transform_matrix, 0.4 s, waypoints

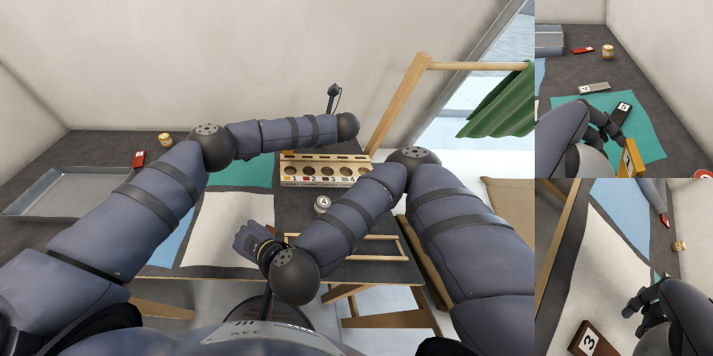R 291 47 922, 40 -15 -91, 36 93 1, 38, tips 15 10 125, 16 83 126, 6 44 74, -10 40 66, -22 39 59. L 647 -29 1008, 67 6 -74, 5 -100 -3, 21, tips 15 -22 124, 16 -72 125, 6 -45 63, -10 -43 56, -22 -42 51. Base. Head 5 50. Camera 127 6 1392, 64 6 -77, 9 -100 0
right matrix: -0.845 0.357 0.399 0.291 0.325 0.934 -0.147 0.047 -0.425 0.006 -0.905 0.922; gripper: 0.038; thumb: 0.015 0.010 0.125; index: 0.016 0.083 0.126; middle: 0.006 0.044 0.074; ring: -0.010 0.040 0.066; little: -0.022 0.039 0.059
left matrix: 0.742 0.052 0.668 0.647 0.020 -0.998 0.056 -0.029 0.670 -0.028 -0.742 1.008; gripper: 0.021; thumb: 0.015 -0.022 0.124; index: 0.016 -0.072 0.125; middle: 0.006 -0.045 0.063; ring: -0.010 -0.043 0.056; little: -0.022 -0.042 0.051
base: 0.000 0.000 0.000
head: 0.086 0.871

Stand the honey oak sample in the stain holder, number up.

right matrix: -0.845 0.357 0.398 0.291 0.325 0.934 -0.147 0.047 -0.424 0.006 -0.905 0.921; gripper: 0.039; index: 0.015 0.083 0.126; middle: 0.006 0.044 0.075; ring: -0.010 0.040 0.067; little: -0.021 0.039 0.059
left matrix: 0.731 0.075 0.678 0.648 0.048 -0.997 0.058 -0.037 0.680 -0.010 -0.733 1.005; gripper: 0.006; thumb: 0.016 -0.028 0.123; index: 0.016 -0.066 0.124; little: -0.021 -0.042 0.051
head: 0.088 0.872
